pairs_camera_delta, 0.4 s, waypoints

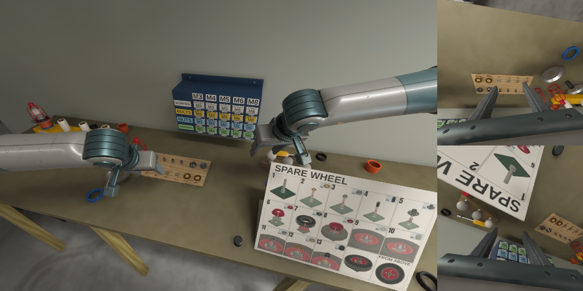R 154 20 594, -7 35 94, -99 8 -10, 68. L -242 91 615, -1 33 94, -100 3 -2, 68. Base. Head -5 40. Camera 619, 0 -76 -65

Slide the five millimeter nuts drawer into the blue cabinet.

done
